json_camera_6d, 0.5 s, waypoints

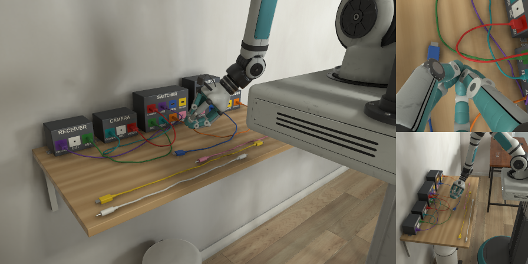R -25 -33 938, -72 67 18, 16 -9 98, 8, tips 0 -10 147, 3 1 149, 9 12 148, -7 9 146, -12 -3 146. Base. Camera 1336, 1 -93 -38
{"arm": {"position": [-0.025, -0.033, 0.938], "rotation": [-0.672, -0.740, 0.039, 0.159, -0.092, 0.983], "gripper": 0.008, "thumb": [0.000, -0.010, 0.147], "index": [0.003, 0.001, 0.149], "middle": [0.009, 0.012, 0.148], "ring": [-0.007, 0.009, 0.146], "little": [-0.012, -0.003, 0.146]}, "base": [0.000, 0.000, 0.000]}

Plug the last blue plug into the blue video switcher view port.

{"arm": {"position": [-0.027, -0.073, 0.980], "rotation": [-0.443, -0.830, 0.338, 0.532, 0.061, 0.845], "gripper": 0.000, "thumb": [0.000, -0.009, 0.147], "index": [0.004, 0.003, 0.149], "middle": [0.009, 0.004, 0.147], "ring": [-0.005, 0.006, 0.147], "little": [-0.006, -0.001, 0.149]}, "base": [0.000, 0.000, 0.000]}
